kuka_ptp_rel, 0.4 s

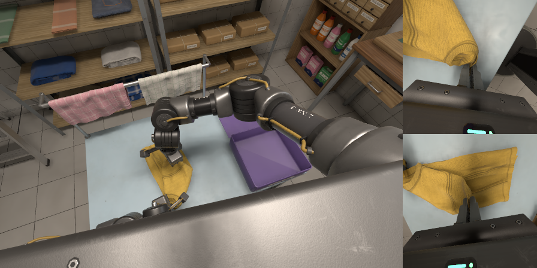R joints 63 -4 -98 80 -73 -29 58, 422 48 90, 8 8 -99, 92 39 10, 4. L joints 11 27 -81 116 -4 -85 10, 243 84 21, 26 -6 -96, -94 -25 -24, 5. Torso joints 928. Base. Head -12 60. Camera 115 -14 787, 49 -10 -87, -21 -98 0

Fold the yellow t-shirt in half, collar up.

R: PTP_REL {A1 4.94, A2 2.72, A3 -6.49, A4 10.98, A5 1.49, A6 1.25, A7 -0.01}
R: GRIP(1.1)
L: GRIP(0.0)
